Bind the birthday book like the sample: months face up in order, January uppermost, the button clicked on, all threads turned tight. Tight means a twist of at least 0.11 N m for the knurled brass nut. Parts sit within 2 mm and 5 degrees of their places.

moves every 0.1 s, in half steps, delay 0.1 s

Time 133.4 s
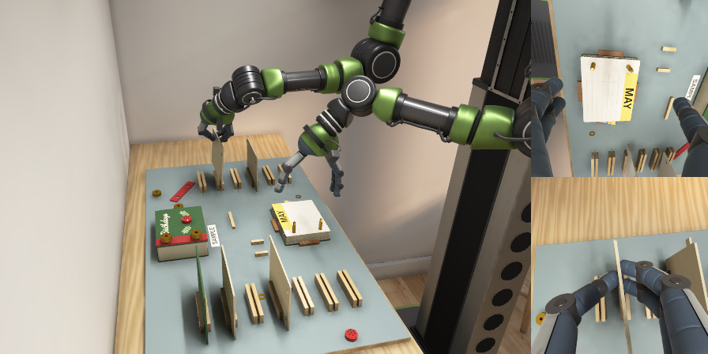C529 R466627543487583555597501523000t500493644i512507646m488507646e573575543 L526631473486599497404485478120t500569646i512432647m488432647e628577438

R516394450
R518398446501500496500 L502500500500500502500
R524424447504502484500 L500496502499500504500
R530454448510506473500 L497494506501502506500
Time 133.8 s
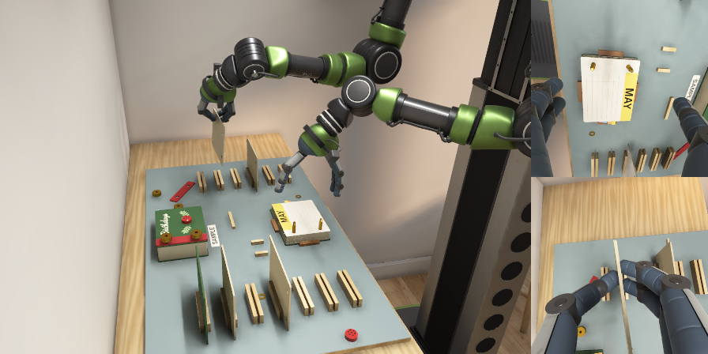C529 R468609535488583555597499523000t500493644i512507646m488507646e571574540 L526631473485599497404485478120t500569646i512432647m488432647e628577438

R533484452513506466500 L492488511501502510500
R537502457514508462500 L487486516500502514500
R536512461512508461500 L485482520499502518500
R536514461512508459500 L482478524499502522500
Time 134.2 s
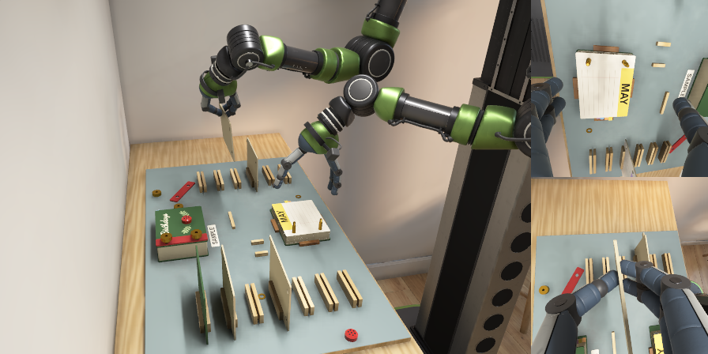C529 R474606527507579561596478518000t500493644i512507646m488507646e563570533 L524629475479598497405479479120t500569646i512432647m488432647e628577438

R536514461512508459500 L480474527500502524500
R538512461514508460500 L475470533500502528500
R538514463514508462500 L470468536499502532500
R536514463514506462500 L468466540499504536500
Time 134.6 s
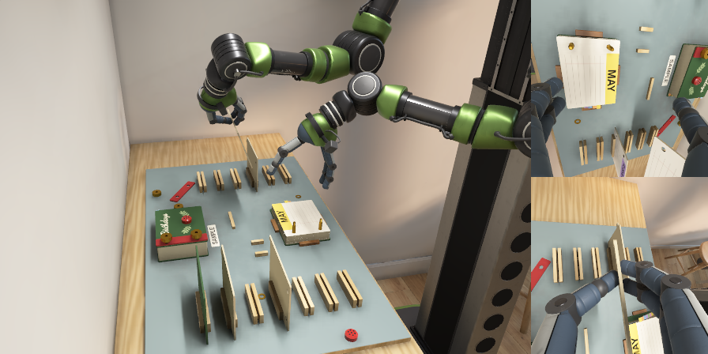C529 R481609520528570566588454511000t500493644i512507646m488507646e555565526 L519624480464593497409464480120t500569646i512432647m488432647e627577437

R536514463512508461500 L463462543498504540500
R536514463512508461500 L463460547500504540500
R536514463512508461500 L468464542501504536500
R536514465512506463500 L475472533500504528500
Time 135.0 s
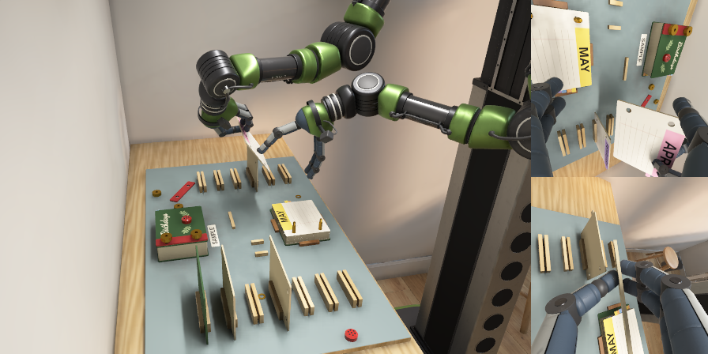C529 R487611513547555569575433503000t500493644i512507646m488507646e547558519 L512618488443582498419444482120t500569646i512432647m488432647e625577438

R531512470509506469500 L487484518499502518500
R526508478507504477500 L495492509
R516504488504504486500
R509500495
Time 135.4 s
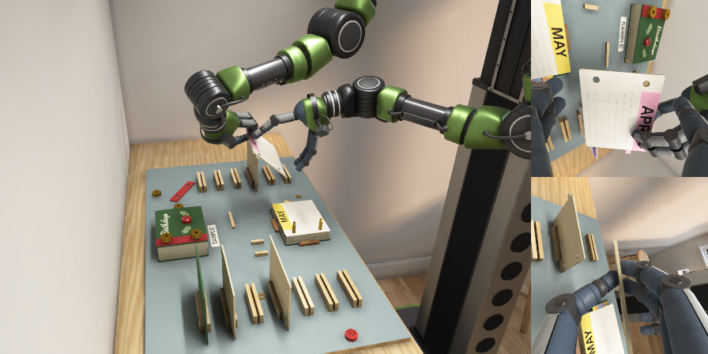C529 R492613508558541571561421497000t500493644i512507646m488507646e540550513 L509615491435576499425436483120t500569646i512432647m488432647e624578439

hold
hold
hold
hold
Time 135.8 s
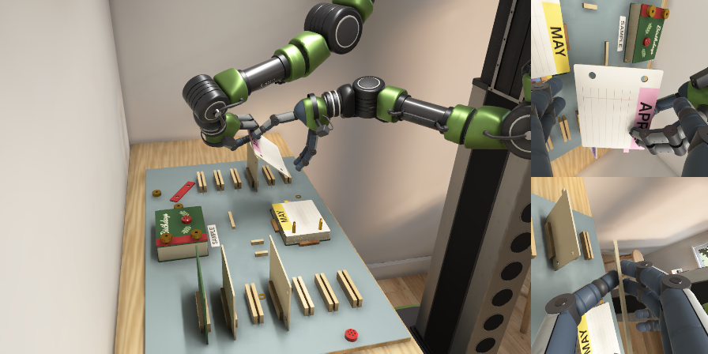C529 R493613507559541570560420496000t500493644i512507646m488507646e539549513 L509615491435576499425436482120t500569646i512432647m488432647e624578439

R502498502
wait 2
L494512499500496500500
R504498503 L486522500500494500500
L478530499
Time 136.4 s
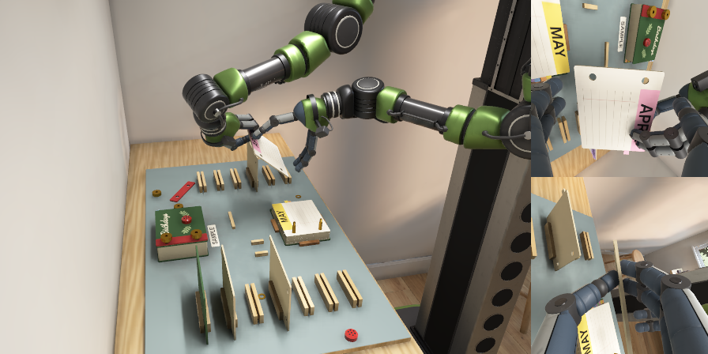C529 R493613507559541570560420496000t500493644i512507646m488507646e539549513 L508617491435576498426436481120t500569646i512432647m488432647e623578440

L478528499
R502498502 L482522499
L490514499t500496500i500504500m500504500
Rt500515493i500485493m500486494 L496506499t500489500i500511500m500511500
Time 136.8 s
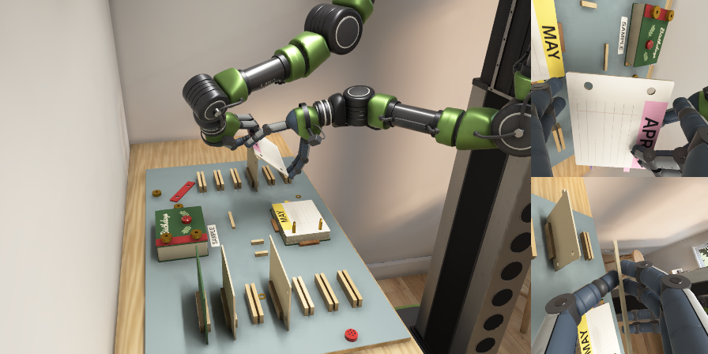C529 R492613508559541570560420496000t500493644i512507646m488507646e539550513 L505621490435576497426436481119t500569646i512432647m488433647e621578442

Lt500496501i500503501m500503501
Lt500499500i500501500m500502500
Lt500497500i500502500m500503500
Lt500489501i500509501m500509501
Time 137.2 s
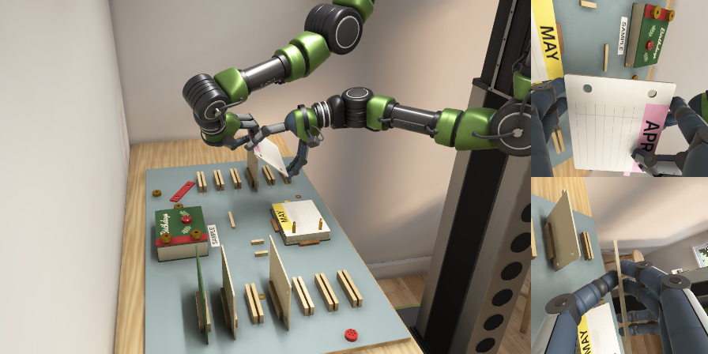C529 R492613508559541570560420496000t500492644i512507646m488507646e539550513 L504621490435576497426436481109t500563646i512438647m488438647e621578442

Lt500483502i500513502m500513502
Lt500484502i500513502m500514502
Lt500484501i500514501m500515501
hold
hold
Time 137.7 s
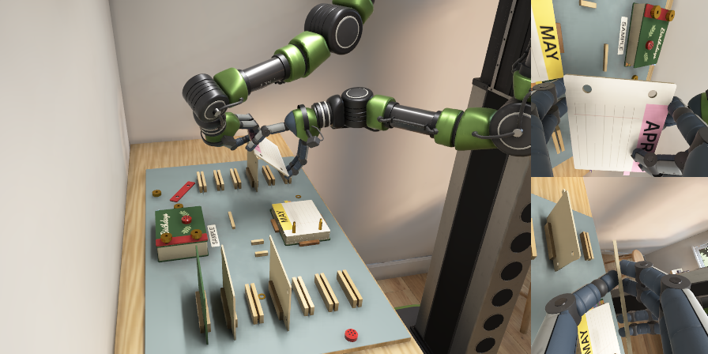C529 R492613508559541570560420496000t500492644i512507646m488507646e539550513 L504621490435576497426436480104t500561646i512440647m488440647e621578442

hold
R502498500t500512494i500489495m500490495
Rt500504498i500496498m500496498
Rt500499500i500501500m500501500
R502496500t500498500i500502500m500502500 L502500500
R496492499t500497500i500503500m500503500 L510506503
R490488499t500496500i500504500m500504500 L519514505
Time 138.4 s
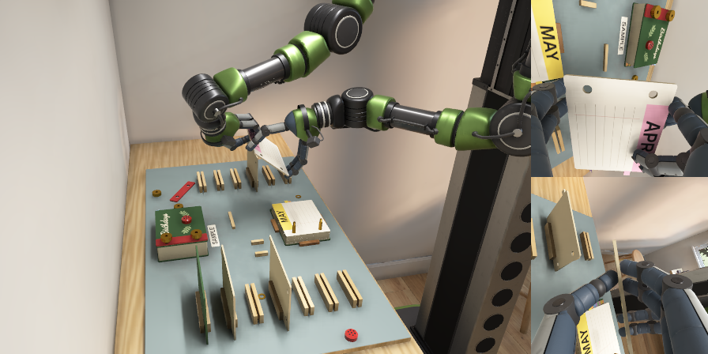C529 R492613507559541570560420496003t500490645i512509646m488510646e539549513 L505622491435576497426436480104t500561645i512440647m488440646e621578442

R486484498t500494500i500506500m500506500 L528522502499500496500
R486484496500500502500 L531528497499498490500
R484486498497498508500 L532532487501498478500
R482488497494496515500t500496500i500505500m500504500 L534534475503498468500
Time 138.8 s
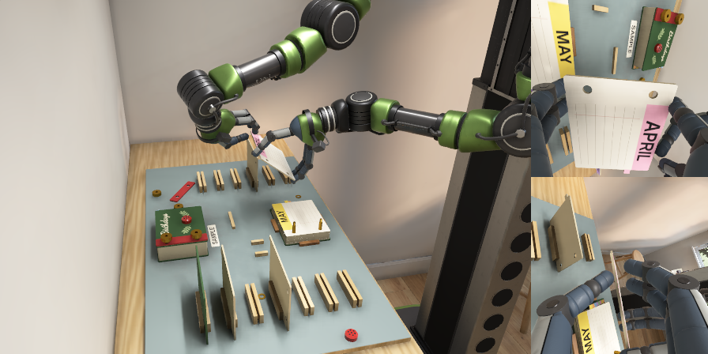C529 R489611507558542570561421496013t500484645i512514646m488515646e537547512 L509627490440580496422440480104t500561645i512440647m488440646e622578441

R486496502490494525500t500488500i500513500m500512500 L533534469504500462500
R491504505487492530500t500487500i500513500m500512500 L533534467504500460500
R493510507486492536500m500510500 L533534467504500460500
R493512507486492538500 L533534467502498460500
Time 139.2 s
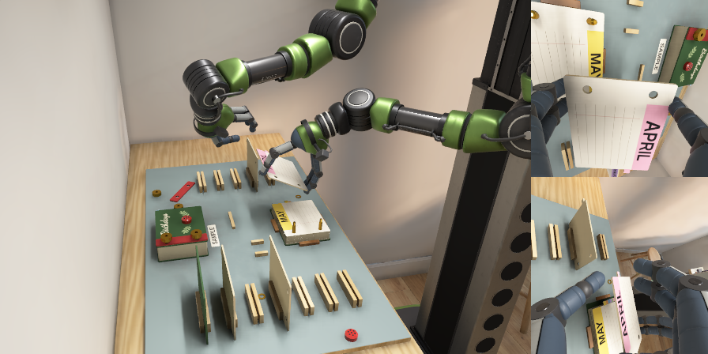C529 R486611507547556569574433504037t500472645i512526646m488526646e545556516 L515633484460592498411461479104t500561645i512440647m488440646e624578440

R493512507486492538500 L533536467502498460500
R493512507486492538500 L531536466504500460500
R493512507486492538500t500500501 L531536466504500460500
R493512507486490538500 L531534468504500462500
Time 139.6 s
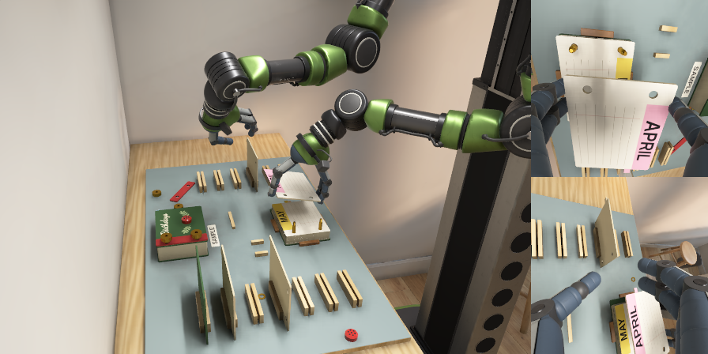C529 R484614508528570565587453513040t500471645i512528646m488528646e555564522 L521640478484599499404484478104t500561645i512441647m488440646e623578441

R495512507486490538500 L528528474503500468500
R495512507486492536500 L521520481502500476500
R495510507487494530500 L514510490
R497506506491496523500
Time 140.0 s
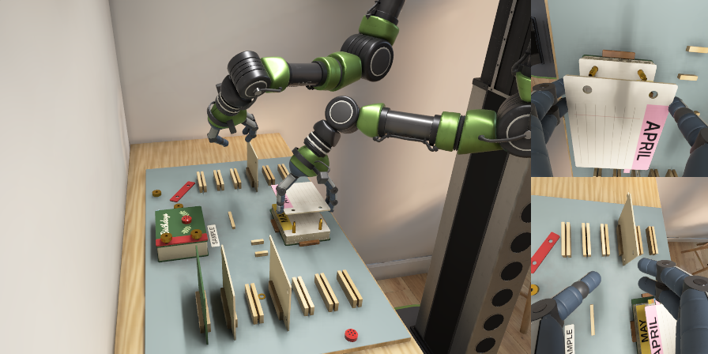C529 R482616509508579560595475520040t500471646i512528646m488528646e565570528 L525644474500600500402500478104t500561645i512441647m488440646e621578442

R499504504
R500500502499498506500
hold
R502498500
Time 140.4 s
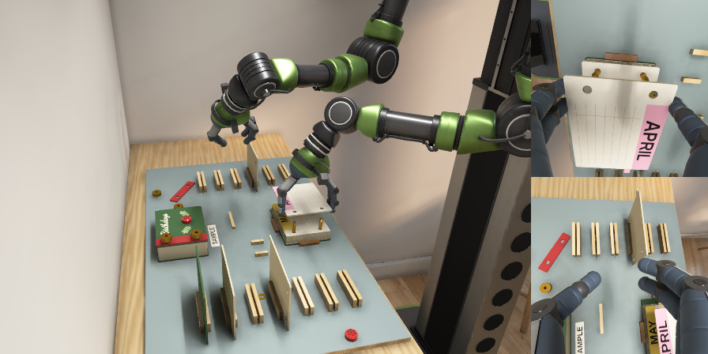C529 R481617509503581559596480522040t500471646i512528646m488528646e568571530 L526644474500600500402500478104t500561645i512441647m488440646e621578442

hold
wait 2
Rt500492500i500508500m500508500 L502508498504498503500
Rt500483500i500517500m500517500 L505516497508498503500
Rt500476500i500524500m500524500 L505524497
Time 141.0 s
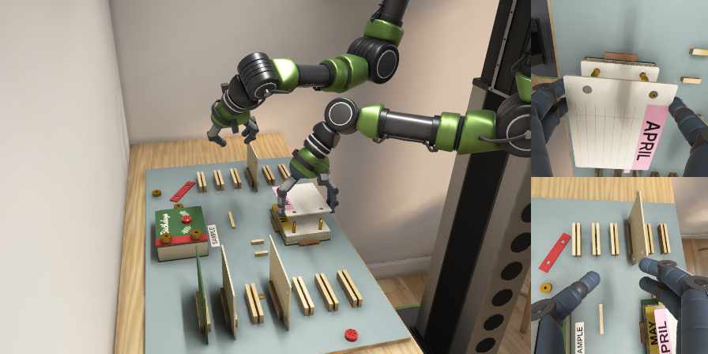C529 R482617509503581559596480522053t500464646i512534647m488534647e568571530 L526646473499600502403499477104t500561645i512441647m488440646e622578442

Rt500473500i500527500m500527500 L504526499
Rt500475500i500526500m500526500 L502526498
Rt500483499 L502524500
L502528500
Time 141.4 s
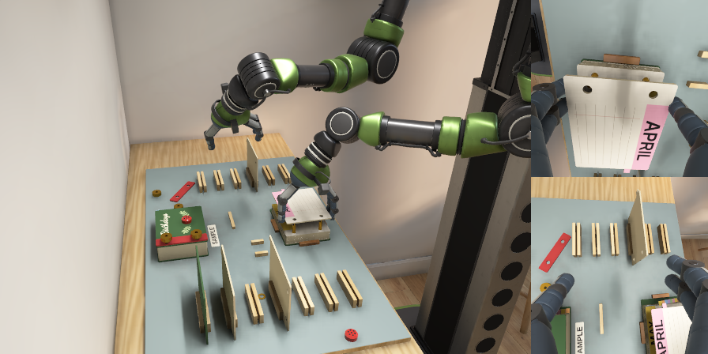C529 R482617509503581559596480522114t500434646i512565647m488565647e568571530 L526650473499600503403500477104t500561645i512441647m488440646e622578442

L502530500
L502526500
L502518500t500487502i500509501m500510501
L500510500t500496501i500503501m500503501
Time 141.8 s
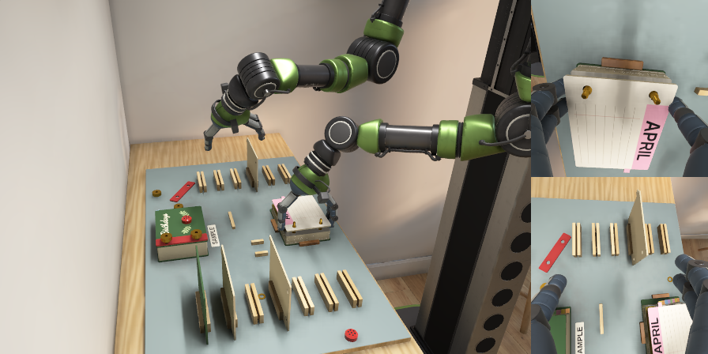C529 R481617509503581559596480522119t500431645i512567647m488567647e568571530 L526655473499600503403500477104t500561645i512440647m488440646e621578442

L502506500t500501500i500499500m500499500
Lt500502500i500498500m500498500
Lt500503500i500497500m500497500
Lt500504500i500496500m500496500
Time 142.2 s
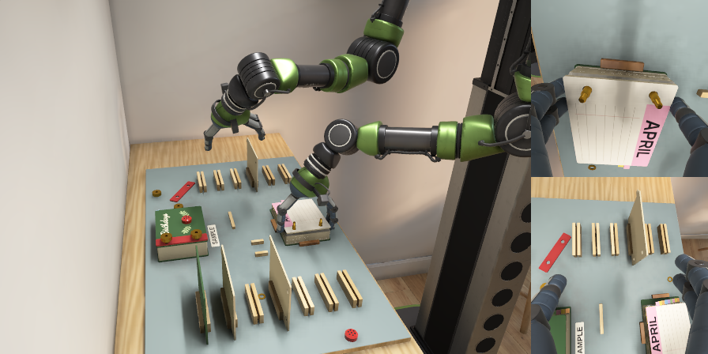C529 R482617509503581559596480522119t500431645i512568647m488567647e568571530 L526656473499600503403500477109t500564645i512438647m488438646e621578442

L502496500t500506500i500494500m500494500
L502476500t500504500i500496500
L500454500t500494500i500505500m500506500
L497428495t500487500i500512500m500513500
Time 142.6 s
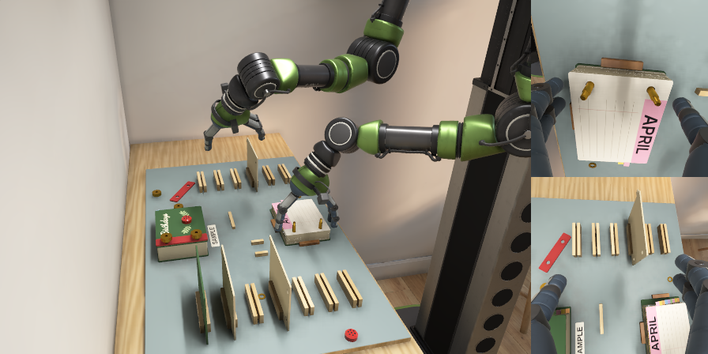C529 R481617509503581559596480522119t500431645i512568647m488567647e568571530 L526653473499600504403499477117t500568645i512434647m488433646e621578442

L490414484496500499500t500488500i500512500
L475420462492500499500t500488500i500512500m500512500
L460436441486500496500t500488500i500512500m500513500
L448452426482500495500t500488500i500512500m500513500
